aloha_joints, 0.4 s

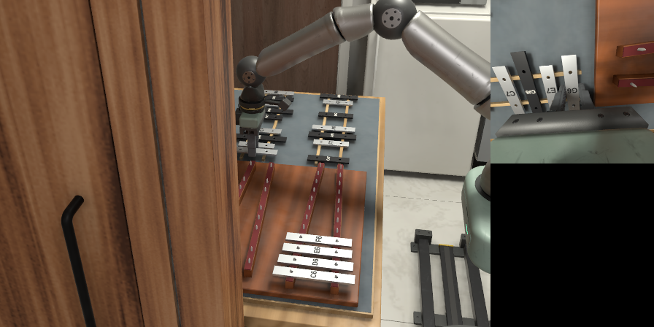R joints 17 52 18 72 -16 59 1, 677 -81 896, 0 0 -100, -3 100 0, 24. Torso joints 515. Base. Camera 359 1256 1714, 21 -82 -53, -97 -23 -3
[0.304, 0.901, 0.316, 1.251, -0.287, 1.032, 0.018, 0.21, 0.515, 0.000, 0.000, 0.000]

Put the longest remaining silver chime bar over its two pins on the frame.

[0.304, 0.785, 0.357, 1.304, -0.281, 1.101, 0.057, 0.19, 0.514, 0.000, 0.000, 0.000]
